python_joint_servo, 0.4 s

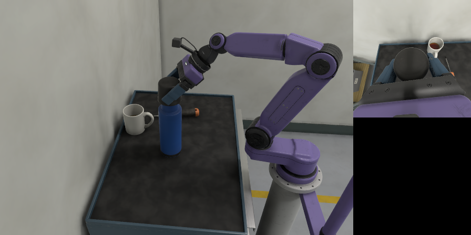R joints 8 21 -26 126 37 48 124, 430 -72 258, 70 12 -71, 17 -98 0, 77. Camera 324 672 759, 8 -77 -63, -100 -10 -1
arm.servo_j([0.138, 0.360, -0.448, 2.204, 0.640, 0.831, 2.163])
arm.gripper.move(0.077)

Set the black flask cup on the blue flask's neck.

arm.servo_j([0.153, 0.333, -0.440, 2.284, 0.685, 0.754, 2.101])
arm.gripper.move(0.073)
